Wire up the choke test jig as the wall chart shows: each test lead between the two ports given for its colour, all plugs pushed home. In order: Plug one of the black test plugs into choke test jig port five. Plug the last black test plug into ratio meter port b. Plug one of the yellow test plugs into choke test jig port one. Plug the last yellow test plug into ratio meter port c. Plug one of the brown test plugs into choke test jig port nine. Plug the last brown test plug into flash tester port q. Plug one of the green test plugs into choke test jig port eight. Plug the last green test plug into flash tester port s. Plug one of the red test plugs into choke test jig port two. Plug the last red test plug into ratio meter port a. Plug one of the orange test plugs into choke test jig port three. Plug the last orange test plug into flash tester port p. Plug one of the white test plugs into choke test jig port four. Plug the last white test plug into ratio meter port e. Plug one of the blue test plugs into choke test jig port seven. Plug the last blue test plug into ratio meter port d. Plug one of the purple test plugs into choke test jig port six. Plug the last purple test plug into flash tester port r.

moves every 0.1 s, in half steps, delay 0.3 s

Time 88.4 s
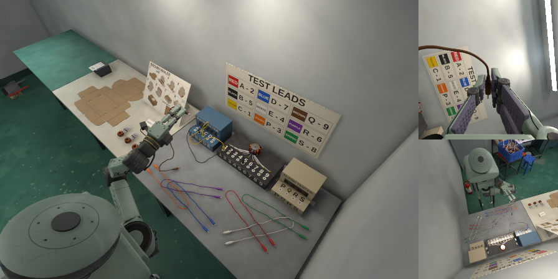C550 R467650411558483580511405472011e377727390

R601584484512504536500e532472511
R602584486514504535500e540474514
R601582488515504533500e549474515
R603584489516504535500e557468514
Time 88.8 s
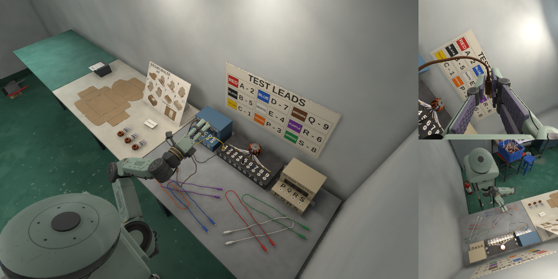C550 R487666409562490578531412464011e383725393

R599580489516502535500e563464514
R598580492517502532500e569466511
R602582492519504531500
R602582492521504531500
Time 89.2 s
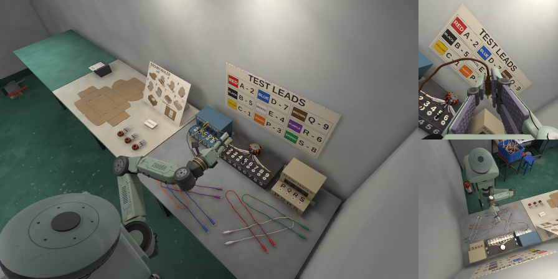C550 R512687406565499576553430453011e393719397

R598580493523502530500
R600584493524502529500
R594588493526502528500
R588596493526502528500
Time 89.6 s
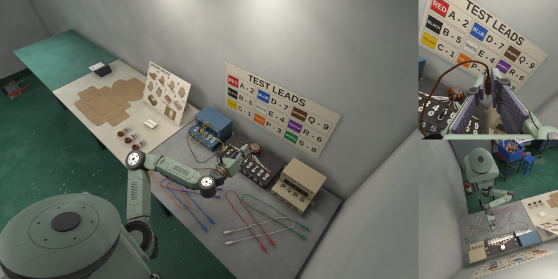C550 R530702404566503575565449444011e410713399

R572606493526504528500
R558614494528504528500
R537616496522504524500e555528498
R518606497514502514500e540532499
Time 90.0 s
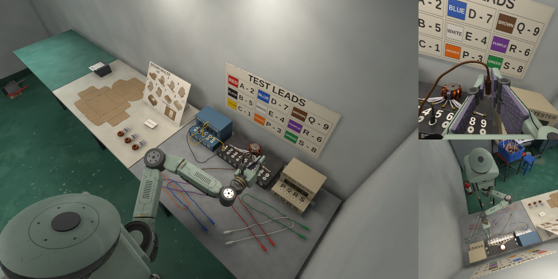C550 R552724402567502575573479435011e430711399

R507584497507502508500e523536504
R502556499e510532505
R500528500e503516503
Re504502499
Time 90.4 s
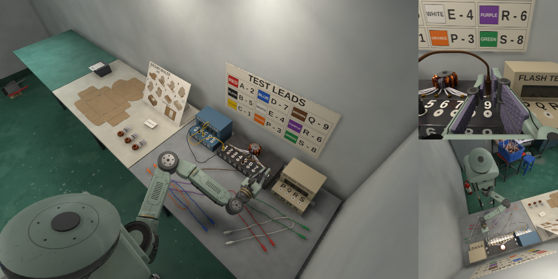C550 R559748401568500573573500432011e443717399

hold
hold
hold
hold
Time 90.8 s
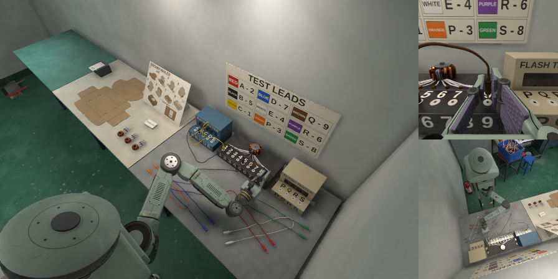C550 R560753401568501573573500432011e444721399

hold
hold
R498502501
R498506501
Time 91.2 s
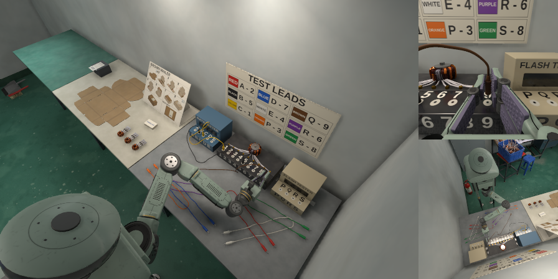C550 R560753401568501573573500432011e444721399

R498510501
R500512500
R500512500
R499510498
R500512500
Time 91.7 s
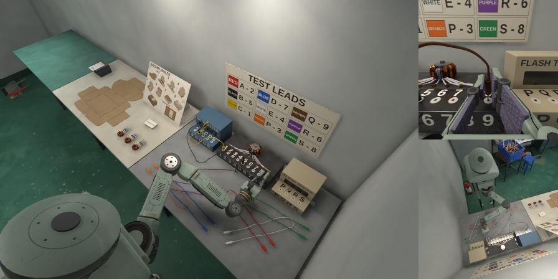C550 R559754402568501573573500432011e444722399

R500514500
R500516500
R500520500
R500518500
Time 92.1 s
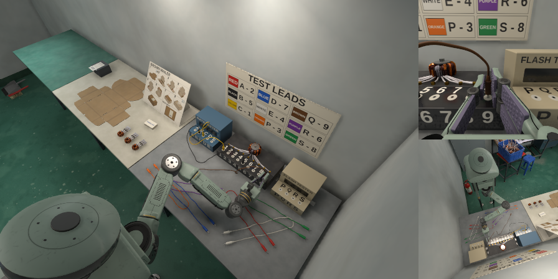C550 R559756401568500573573500432011e445723399

R500520500
R500522500
R501524502
hold
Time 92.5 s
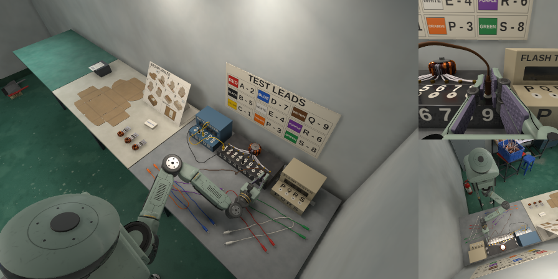C550 R559757401568499573573500432011e445725399

hold
R500516500
hold
R500514500497500503510
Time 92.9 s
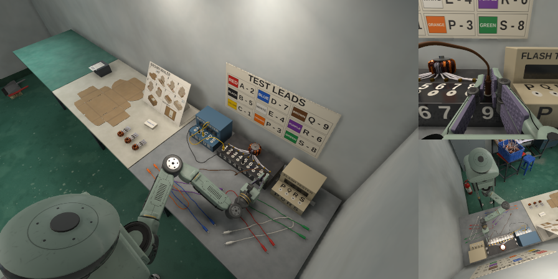C550 R559758401568499573573500432011e445725400

R500506500497500503507
R500488500498500501509
hold
R493494494
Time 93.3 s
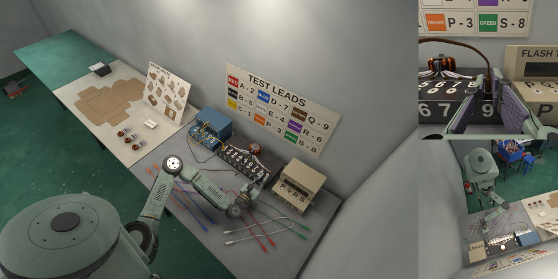C550 R559759401568500573573500432013e445726400

R475492473499500503500
R452482448496500506514
R429466425486500514500
R421456419475498523500
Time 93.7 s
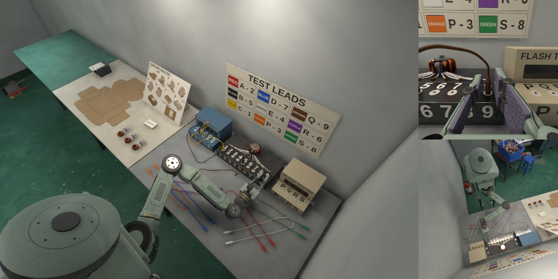C550 R559758401568501573573499432022e445725400

R425450431462498534500e454460499
R432450447453498544500e449466501
R432456475446496549500
R427464501441490551500
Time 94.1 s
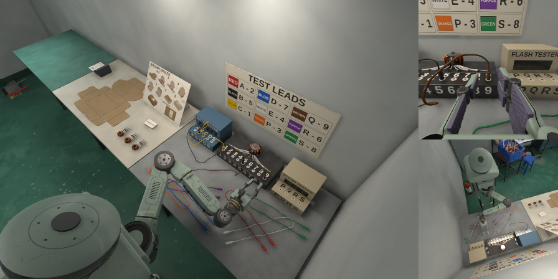C550 R545751387568515572573500432036e438718400

R424476519438476546500
R427494527442458538500e493480494
R430504530445442530500e503474490
R436504529451430524500e499462487
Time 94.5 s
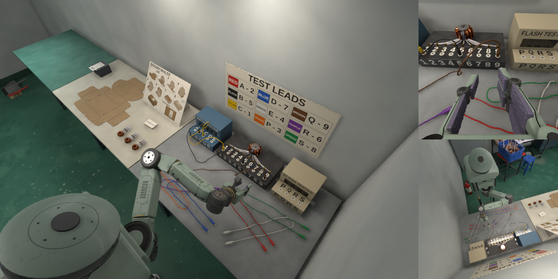C550 R528741381548567557577499436036e427712400

R440504528455422516500e490460487
R446504526460420507500e484480493
R449504524463418499500e477502501
R452504525466416496500e465510503
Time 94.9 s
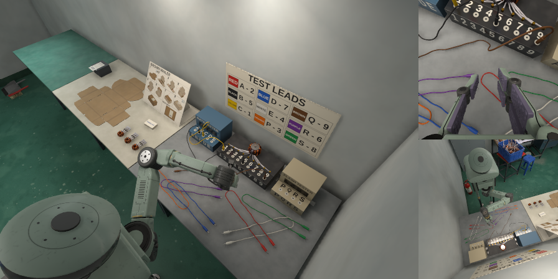C550 R513742387511592538597499476036e426707398

R456504524471416492500e456510502
R455504522477416490500e444510500
R455504522483414490500e440504496
R458504523490412491500e440496489
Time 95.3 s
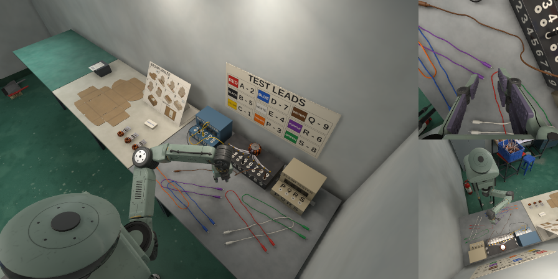C550 R503743393496599513593499537036e420705397

R458504523496410495500e445488485
R458502523497410499500e450482481
R459502522500412500500e458492486
R459504522500412500500e460492486
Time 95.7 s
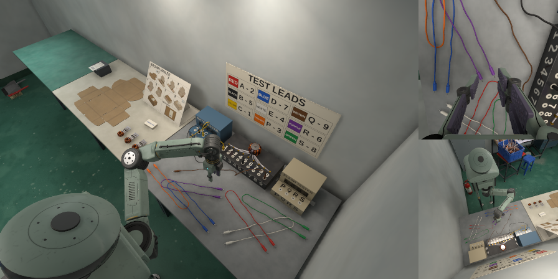C550 R494743397499600501559500581036e408706396

R459504522500410500500e458482480
R459502522500410500500e460474475
R459502522500412500500e464476473
R459504522500412500500e466488479
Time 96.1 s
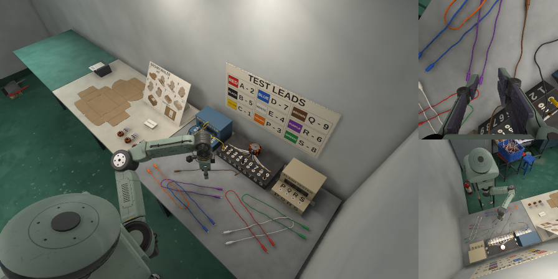C550 R484744402500600500487500599036e398704393

R459504522500412500500e469500486
R459502522498410501500e471510492
R459502522498412501500
R459504522500412500500e471502486
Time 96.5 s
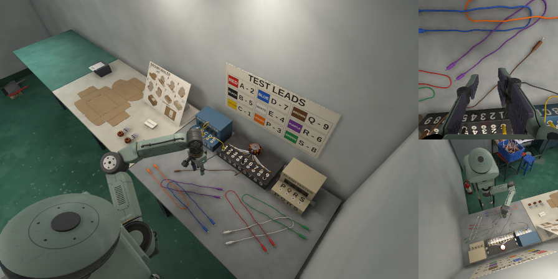C550 R475745407500600500428500570036e389699388

R458502523501410502500e471506488
R456504524501408502500e471498481
R456504526500410500500e470496479
R454502525500410500500e470506484
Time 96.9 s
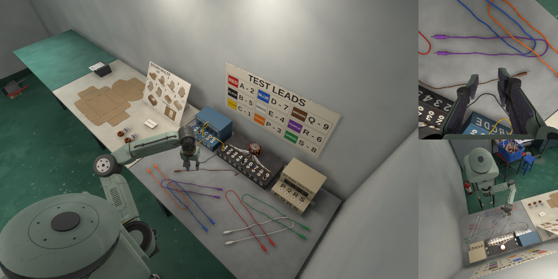C550 R466746412500600499401501511036e382700385

R452504525500412500500e472504483
R451508528501412502500e471514488
R449512529501412502500e473514487
R449522529500410500500e472502479
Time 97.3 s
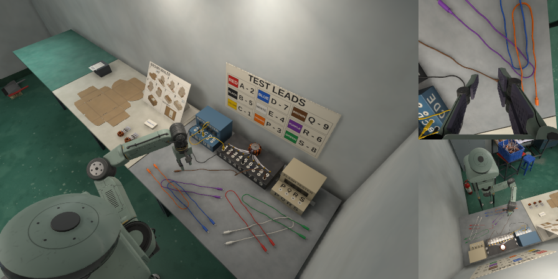C550 R457746417501600500416500446036e376701381

R452534525500414500500e473494476
R461548520500418500500e479496480
R477554511500434500500
R490550506500458500500
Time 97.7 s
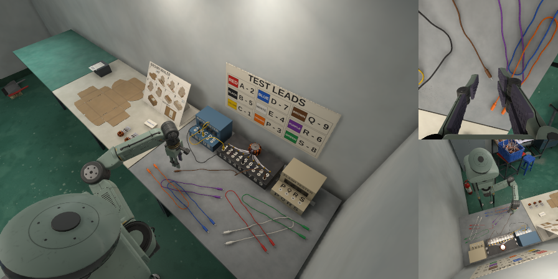C550 R446750423500600500467500406036e370702378

R498532501500480500500
R498514501500492500500
R500502500
hold
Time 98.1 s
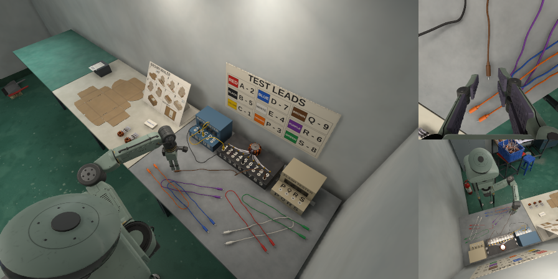C550 R441761426500600499508499400036e367703375

R500500500500500500486
R507514502
R520538501501500502500
R522552500
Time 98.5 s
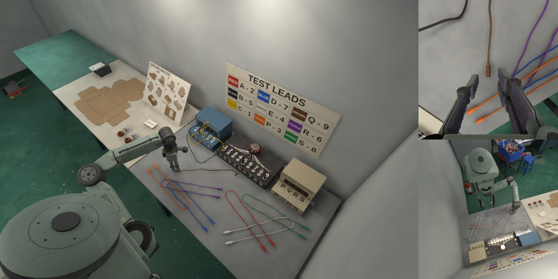C550 R441761426500600499510499400036e366704375

R513552499e503518512
R504538499e498512505
R502524499502500499495e499508503
R501514502e498504501
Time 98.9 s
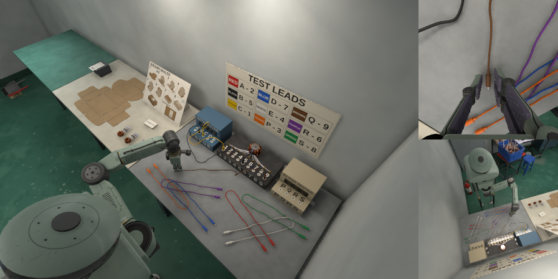C550 R445770426499600500510500401022e368706378

R500506500500500500479
hold
hold
hold
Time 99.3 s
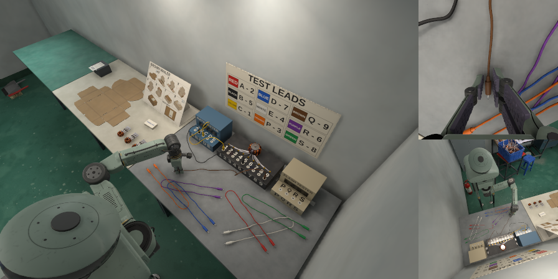C550 R445774426500600500510500401016e368708379

hold
hold
hold
hold
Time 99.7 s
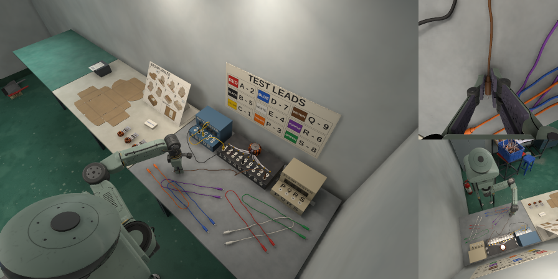C550 R445775426500600500510500401011e368708379

R500470500500506500500
R500438500500516500500
R500410500500544500500
R500398500500572500500e509478494
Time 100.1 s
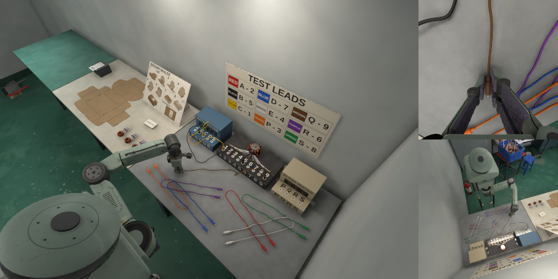C550 R445774426500600500510500400010e368708379

R507402495500586500500e513480499
R513414490498588501500e518488508
R526430483499586503500e524494516
R537446475501586502500e527498519
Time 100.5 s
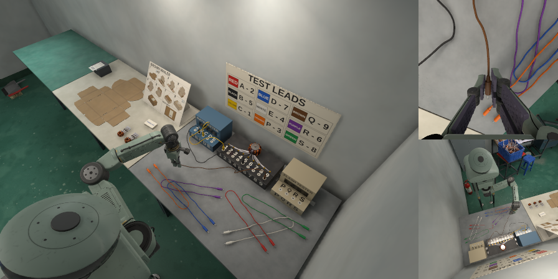C550 R445754426500600501471501404010e368704377

R547462466500588500500e531504524
R552474462498588501500e533510528
R554486462500586500500e535514529
R553492464500584500500e535516529
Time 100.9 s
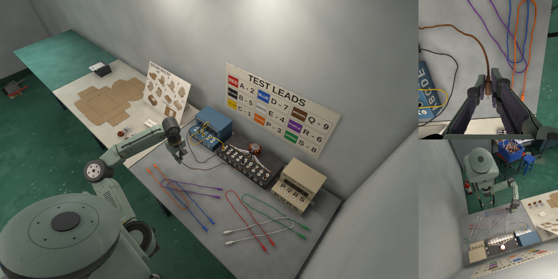C550 R451740421500600501419500441010e373702380

R552494462500586500500e537516528
R550494463500588500500e534492515
R549496466498586501500e535488512
R551494465498588501500e542502520
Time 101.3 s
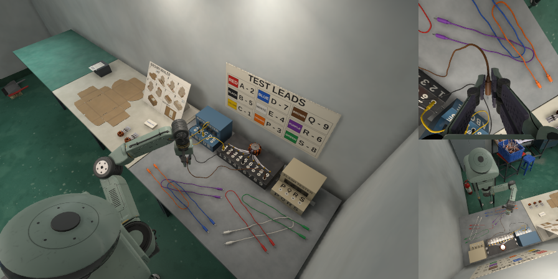C550 R463737413500600501400500502010e380705386

R551494465500588500500e540506521
R547496466500584500500e537490511
R549494466500586500500e542494514
R551494465499588498500e549510520
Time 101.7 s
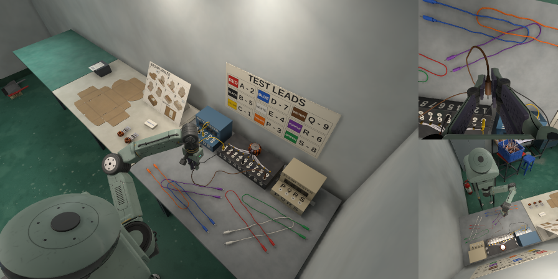C550 R473736405500600500422500562010e388705390

R547496466499584498500e543498511
R547494466500586500500e543488507
R548492464500588500500e550500513
R551494465500586500500e553510516
